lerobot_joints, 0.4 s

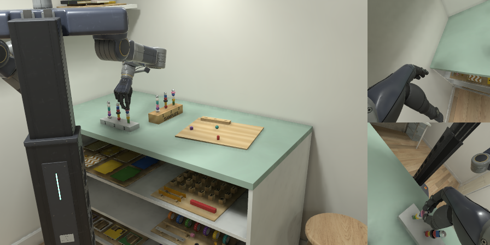R joints 34 72 -91 50 101 -105 -136, 475 -247 122, 0 -1 -100, -90 43 0, 6, tips 14 36 124, 24 56 126, 6 59 124, -10 42 58, -22 41 52. L joints -44 41 52 112 -24 -98 -24, 495 182 246, 0 0 -100, -100 0 0, 96, tips 15 12 123, 21 -106 124, 4 -106 125, -13 -107 122, -28 -104 102. Torso joints 661. Base. Camera -1255 -245 683, 92 -15 -36, -17 -98 -2
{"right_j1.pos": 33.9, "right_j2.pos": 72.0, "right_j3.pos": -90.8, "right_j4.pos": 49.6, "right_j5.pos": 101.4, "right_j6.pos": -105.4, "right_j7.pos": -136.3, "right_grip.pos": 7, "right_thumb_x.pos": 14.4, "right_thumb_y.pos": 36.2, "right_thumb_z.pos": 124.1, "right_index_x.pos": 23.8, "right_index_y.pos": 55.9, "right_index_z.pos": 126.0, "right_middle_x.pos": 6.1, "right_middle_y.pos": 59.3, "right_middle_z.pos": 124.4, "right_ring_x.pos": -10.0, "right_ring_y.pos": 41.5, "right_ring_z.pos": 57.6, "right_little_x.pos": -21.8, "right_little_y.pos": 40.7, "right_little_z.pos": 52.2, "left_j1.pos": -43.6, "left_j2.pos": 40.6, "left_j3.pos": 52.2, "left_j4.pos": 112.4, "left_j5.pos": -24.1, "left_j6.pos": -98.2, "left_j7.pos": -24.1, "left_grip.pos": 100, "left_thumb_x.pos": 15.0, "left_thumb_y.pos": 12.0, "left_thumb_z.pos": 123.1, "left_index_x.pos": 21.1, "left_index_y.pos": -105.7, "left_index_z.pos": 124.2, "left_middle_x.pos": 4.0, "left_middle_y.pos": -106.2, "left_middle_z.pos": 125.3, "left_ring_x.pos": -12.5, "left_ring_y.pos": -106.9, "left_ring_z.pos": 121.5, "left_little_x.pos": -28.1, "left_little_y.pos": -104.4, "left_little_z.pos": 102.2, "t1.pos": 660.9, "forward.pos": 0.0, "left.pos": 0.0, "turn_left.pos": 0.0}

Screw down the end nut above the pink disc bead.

{"right_j1.pos": 33.9, "right_j2.pos": 72.0, "right_j3.pos": -90.8, "right_j4.pos": 49.7, "right_j5.pos": 101.4, "right_j6.pos": -105.3, "right_j7.pos": -136.3, "right_grip.pos": 16, "right_thumb_x.pos": 14.1, "right_thumb_y.pos": 31.2, "right_thumb_z.pos": 124.2, "right_index_x.pos": 24.3, "right_index_y.pos": 61.6, "right_index_z.pos": 126.0, "right_middle_x.pos": 6.1, "right_middle_y.pos": 64.8, "right_middle_z.pos": 124.4, "right_ring_x.pos": -10.0, "right_ring_y.pos": 40.5, "right_ring_z.pos": 58.2, "right_little_x.pos": -21.7, "right_little_y.pos": 40.4, "right_little_z.pos": 53.7, "left_j1.pos": -43.6, "left_j2.pos": 40.6, "left_j3.pos": 52.2, "left_j4.pos": 112.4, "left_j5.pos": -24.1, "left_j6.pos": -98.2, "left_j7.pos": -24.1, "left_grip.pos": 100, "left_thumb_x.pos": 15.0, "left_thumb_y.pos": 12.0, "left_thumb_z.pos": 123.1, "left_index_x.pos": 21.1, "left_index_y.pos": -105.7, "left_index_z.pos": 124.2, "left_middle_x.pos": 4.0, "left_middle_y.pos": -106.2, "left_middle_z.pos": 125.3, "left_ring_x.pos": -12.5, "left_ring_y.pos": -106.9, "left_ring_z.pos": 121.5, "left_little_x.pos": -28.1, "left_little_y.pos": -104.4, "left_little_z.pos": 102.2, "t1.pos": 661.0, "forward.pos": 0.1, "left.pos": 0.0, "turn_left.pos": 0.0}
